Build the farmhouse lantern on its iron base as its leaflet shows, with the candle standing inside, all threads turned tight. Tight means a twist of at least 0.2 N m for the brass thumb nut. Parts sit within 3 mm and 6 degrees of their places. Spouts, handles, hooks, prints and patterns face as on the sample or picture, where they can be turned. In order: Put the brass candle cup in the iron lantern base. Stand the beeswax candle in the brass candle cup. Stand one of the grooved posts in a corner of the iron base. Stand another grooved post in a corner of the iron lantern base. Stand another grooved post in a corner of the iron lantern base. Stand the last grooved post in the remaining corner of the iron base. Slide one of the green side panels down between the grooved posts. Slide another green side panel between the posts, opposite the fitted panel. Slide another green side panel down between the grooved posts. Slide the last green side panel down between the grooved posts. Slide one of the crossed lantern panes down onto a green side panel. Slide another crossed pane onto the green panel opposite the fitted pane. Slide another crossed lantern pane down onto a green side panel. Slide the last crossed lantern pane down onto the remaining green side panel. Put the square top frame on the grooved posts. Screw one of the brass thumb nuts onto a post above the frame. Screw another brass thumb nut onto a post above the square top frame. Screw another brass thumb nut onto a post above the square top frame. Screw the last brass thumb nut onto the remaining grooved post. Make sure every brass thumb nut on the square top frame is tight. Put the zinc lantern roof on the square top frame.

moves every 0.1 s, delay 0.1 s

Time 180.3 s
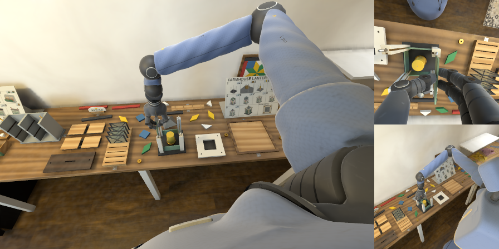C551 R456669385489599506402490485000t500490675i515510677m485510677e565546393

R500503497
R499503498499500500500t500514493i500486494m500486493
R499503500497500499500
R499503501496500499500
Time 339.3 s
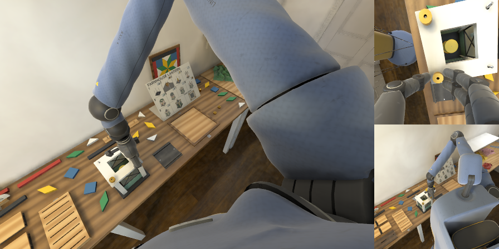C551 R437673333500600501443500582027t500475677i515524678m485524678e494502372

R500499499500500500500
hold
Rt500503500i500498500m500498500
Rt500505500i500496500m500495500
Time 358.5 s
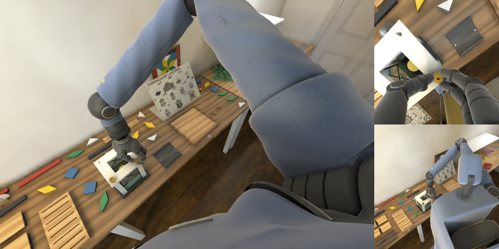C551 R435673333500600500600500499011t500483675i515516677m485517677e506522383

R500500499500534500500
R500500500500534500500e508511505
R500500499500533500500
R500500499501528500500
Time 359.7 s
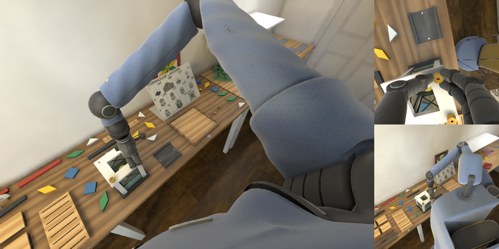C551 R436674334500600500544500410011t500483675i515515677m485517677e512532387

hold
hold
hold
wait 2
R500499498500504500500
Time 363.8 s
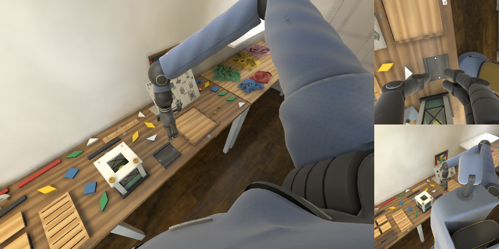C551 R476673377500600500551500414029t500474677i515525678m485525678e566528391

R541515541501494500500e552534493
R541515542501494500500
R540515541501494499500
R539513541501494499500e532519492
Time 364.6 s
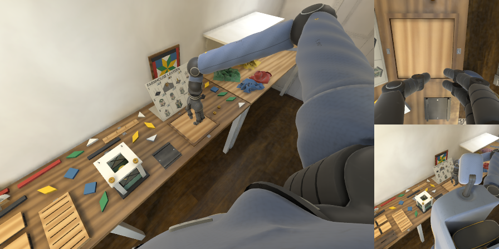C551 R511688415500600499567500426029t500474677i515525678m485525678e600546384

R540515541501494500500
R540514541501494499500
R539514541501494499500
R538514540501494500500
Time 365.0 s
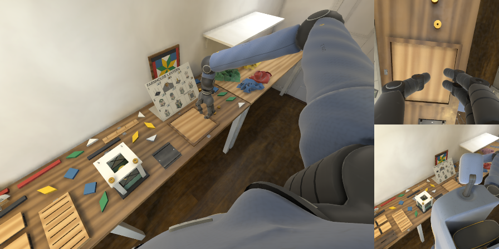C551 R529695434500600499574499433029t500474677i515525678m485525678e605549382

R536514536501494500500e502521500
R532515532501495500500e497519501
R525517525501497500500e492517503
R512517514502498500500e491514503
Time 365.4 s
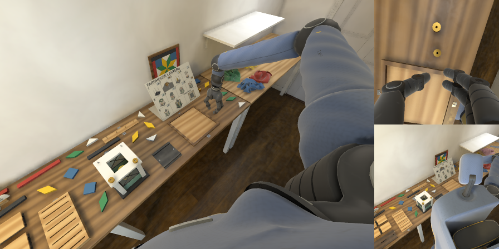C551 R545702450500600499580499439029t500474677i515525678m485525678e605555382

R503516503
R499507500
hold
R500498498
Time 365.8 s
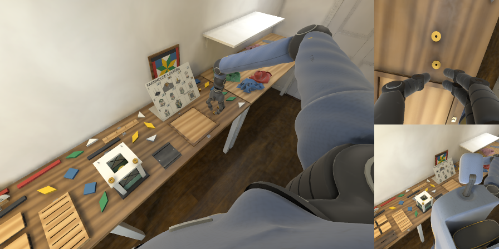C551 R549709455500600500581500441029t500474677i515525678m485525678e603559382

hold
hold
hold
R502502505
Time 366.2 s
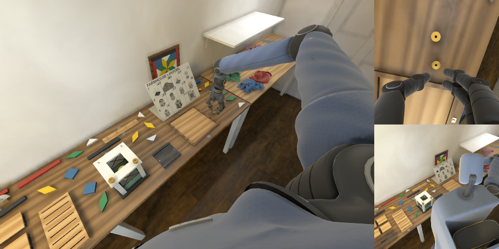C551 R549709455500600500581500441029t500474677i515525678m485525678e604559382

R504507511500499499500
R504515510
R502519507
R501517503500500500500
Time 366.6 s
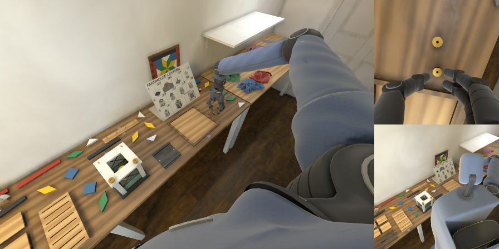C551 R551715459501600500581499442029t500474677i515525678m485525678e600562384

R500512499
R500505498
hold
hold
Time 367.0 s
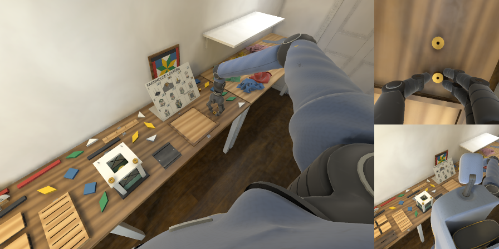C551 R551720459500600500581499442029t500474677i515525678m485525678e597566384

hold
Rt500505500i500496500m500496500
hold
Rt500505500i500496500m500495500
Rt500505500i500495500m500495500
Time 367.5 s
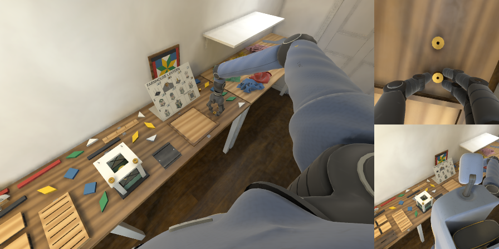C551 R551720460500600500581500442025t500476677i515523678m485523678e597566384

Rt500505500m500496500
Rt500505500i500495500m500495500
Rt500500499i500501500m500495500
Rt500504498i500497499m500498499
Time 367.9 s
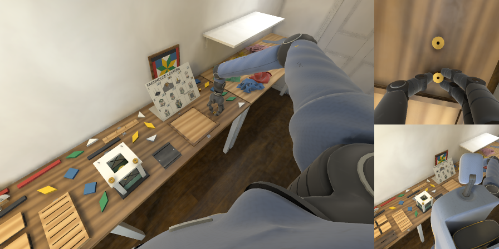C551 R551720460500600500581500442015t500481677i515519678m485518678e597566384

Rt500509496i500493497m500495497
Rt500513495i500490497m500493497
R499492499t500510497i500493498m500495498
R498481498m500494498
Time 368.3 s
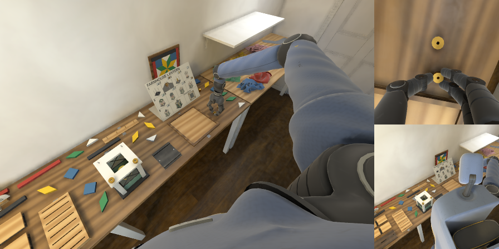C551 R551720460500600500581499442013t500482676i515518678m485517677e597566384

R492470494500496500500t500509497i500492497
R483464486500491500500
R472463478500485500500t500510496i500491497m500493498
R463466472499481500500t500512495i500490496m500492497e499486501
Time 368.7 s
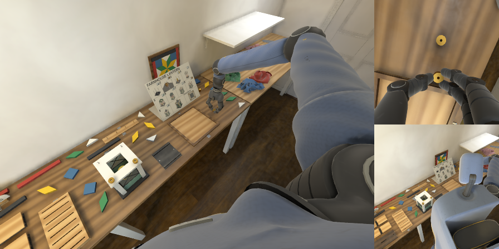C551 R547709457500600500585500447013t500482676i515518678m485517678e601559383

R457470469499479500500t500513495i500489496m500491497e496490501
R455475466499478500500
R453479465499478500500t500512495
R452482464499479500500
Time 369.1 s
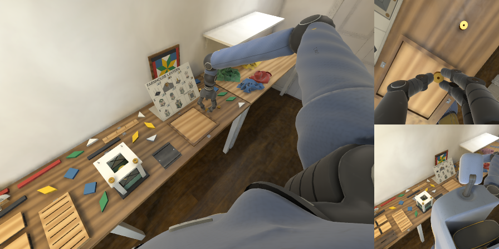C551 R532697446500600500596500472012t500483676i515518678m485517678e601552384

R452483464499479500500
R453484464499478500500
R452483464499478500500e473489508
R452483464499479500500e469488509
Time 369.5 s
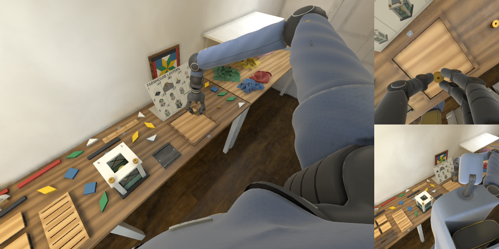C551 R509689428501600500600499509012t500483676i515518678m485517678e593547387

R453483464499479500500e467489508
R452483464500479500500
R453485463500479500500
R452482464499479501500
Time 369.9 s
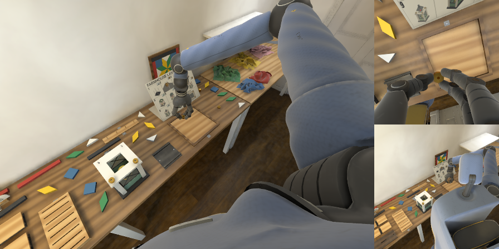C551 R489682413501600500591499541012t500483676i515518678m485517678e579541390

R453484464499479500500e460490505
R453484464499478500500e458489504
R452483464499478500500e456488502
R452484464500479500500
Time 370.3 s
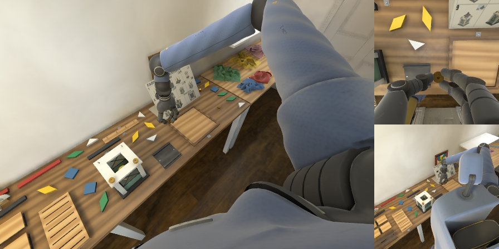C551 R468676397501600500573499568012t500483676i515518678m485517678e561536392

R452483463500479500500
R452483464499479500500
R453485464499479500500
R452487464499478501500e452491493
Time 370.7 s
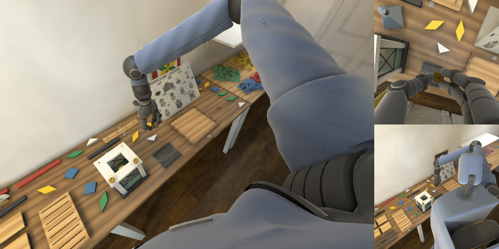C551 R448669382501600500547499588012t500483676i515518678m485517678e541530392

R451489463500478501500
R451492463500479500500
R454497464500480500500e446492485
R457501467500481500500e450492484
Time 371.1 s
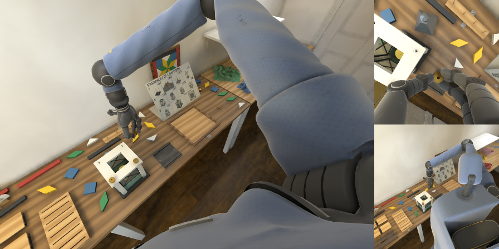C551 R427665366501600500515500599012t500483676i515518678m485517678e518526387

R467505475500485500500e463501488
R481511485499492501500e479510494
R493511493499497501500
R499505498500499501500
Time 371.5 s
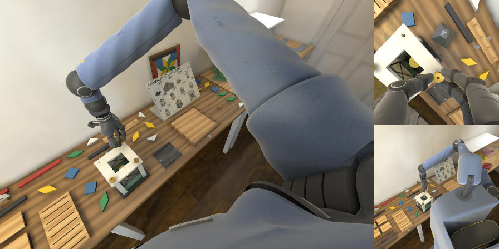C551 R413668355501600500493500600012t500483676i515518678m485517678e502525382

hold
R499499498
hold
hold
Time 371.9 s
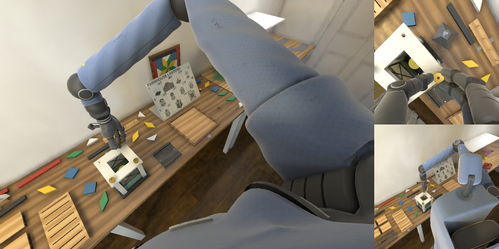C551 R412669355500600500492500600012t500483676i515518678m485517678e500526381

hold
R500500499
R501502499
R501504498
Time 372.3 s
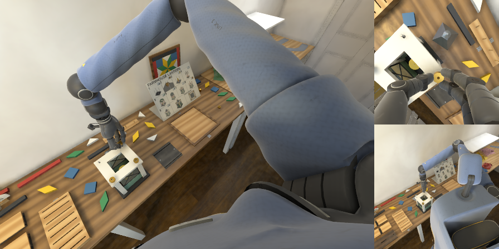C551 R412669355500600500492500600012t500483676i515518678m485517678e500526382

R500504498
R500504498
R500499498
R500498499
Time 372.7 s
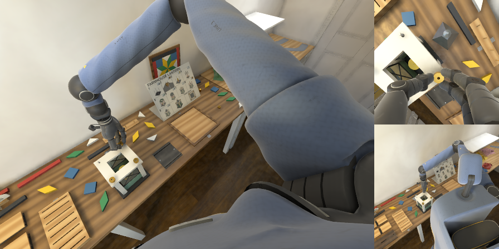C551 R412671355500600500493500600012t500483676i515518678m485517678e500527382

hold
hold
hold
Rt500511496i500488496m500490496
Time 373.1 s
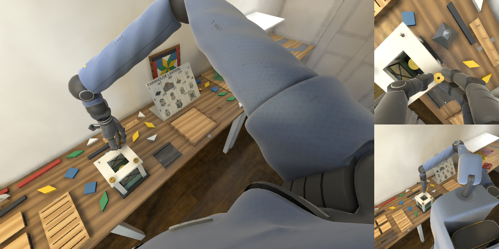C551 R412670355500600500493500600012t500483676i515518678m485517678e500527382

hold
hold
R499500498
hold
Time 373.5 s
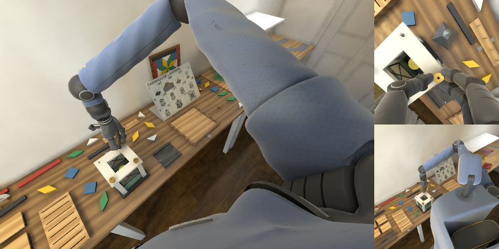C551 R412670355500600500493500600012t500483676i515518678m485516677e500527382

hold
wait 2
R500498499
hold
R500498497
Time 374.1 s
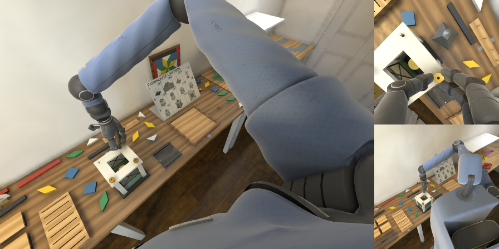C551 R412670355500600500493500600012t500483676i515518678m485516677e500527382

R498497497
R498498498
hold
R500500498
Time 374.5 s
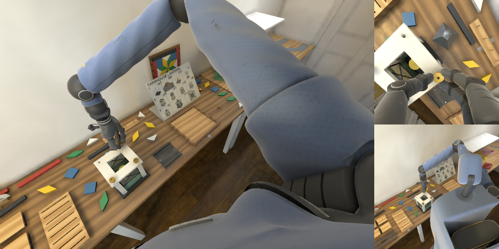C551 R412670354500600500493500600012t500483676i515518678m485516677e500527382

R499500498
R499501499
hold
R500501499
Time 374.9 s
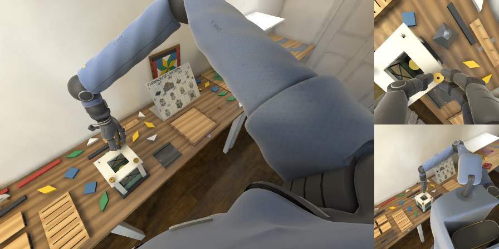C551 R412670354500600500493500600012t500483676i515518678m485516677e500527382

hold
R500499500
hold
hold
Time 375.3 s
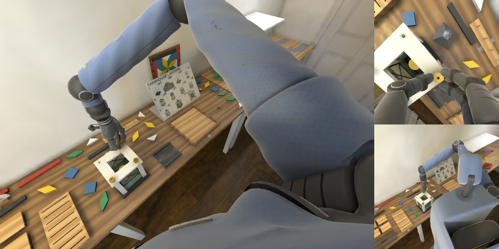C551 R412670354500600500492500600012t500483676i515518678m485516677e500527382

hold
R499500498
R499501498
R500500499
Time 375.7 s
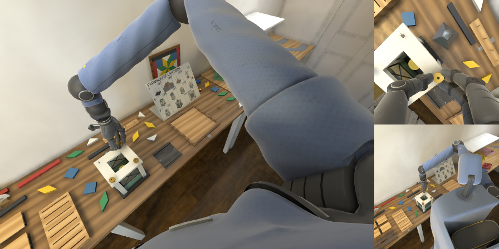C551 R412670355500600500493500600012t500483676i515518678m485516677e500527382

R500499500
hold
hold
R500500498
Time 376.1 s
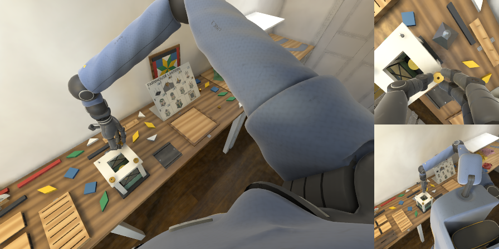C551 R412670355500600500493500600012t500483676i515518678m485516677e500527382

R500501498
hold
hold
R502499499
hold
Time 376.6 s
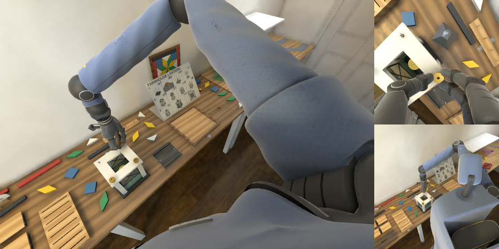C551 R412671355500600500493500600012t500483676i515518678m485516677e500527382

R501499498
R500498496
R500498497
R499497498
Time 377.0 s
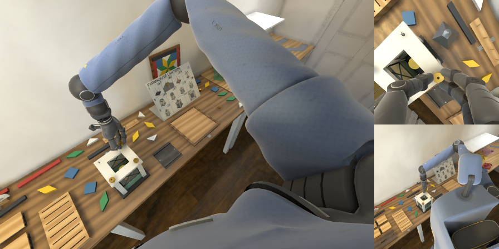C551 R413670354500600500493500600012t500483676i515518678m485516677e501527382

R498497498
hold
R499500498
Ri500488495m500492497
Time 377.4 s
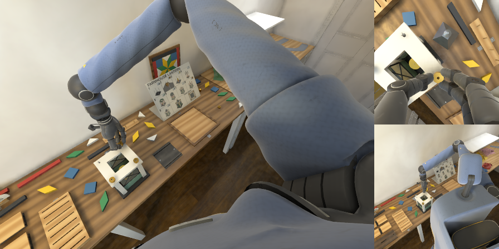C551 R413670354500600500493500600012t500483676i515518678m485516677e501526382

R499500498
R499500498
R500501499
R500501499
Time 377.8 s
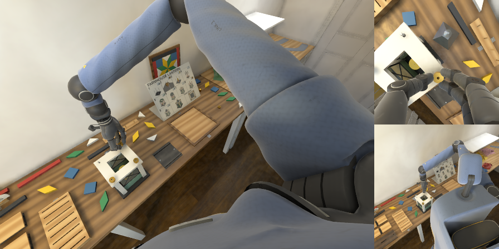C551 R413671354500600500493500600012t500482676i515518678m485516677e500527382

hold
R499500498
R499500498
R499500498
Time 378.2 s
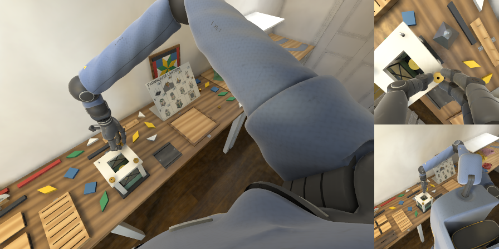C551 R413671354500600500493500600012t500482676i515518678m485516677e500527382

R499501498
hold
R500500499
R499500498
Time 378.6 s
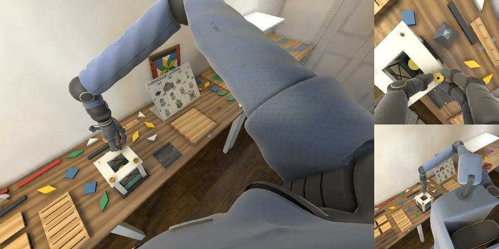C551 R412672354500600500493500600012t500483676i515518678m485516677e500528382

R499501498
hold
R500500498
R500501499501500499500
hold
